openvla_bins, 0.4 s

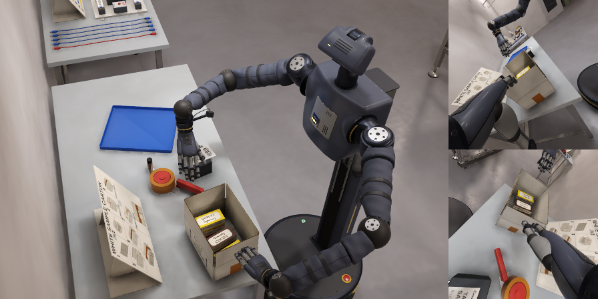R -132 38 1962, -6 54 84, 20 83 -52, 28, tips 58 102 74, 27 142 98, 4 149 107, -17 140 102, -39 121 88. L 111 416 1637, -11 55 83, 45 77 -45, 96, tips 15 37 106, 21 -130 107, 5 -131 108, -13 -131 105, -31 -125 83. Base. Camera 1648, 2 -70 -71

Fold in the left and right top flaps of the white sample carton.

132 141 135 128 128 128 78 126 129 128 128 128 128 128 129 127 128 129 127 128 129 127 124 130 146 128 129 129 255 128 128 128 128 128 128 128 128 128 128 128 128 128 128 128 128 128 128
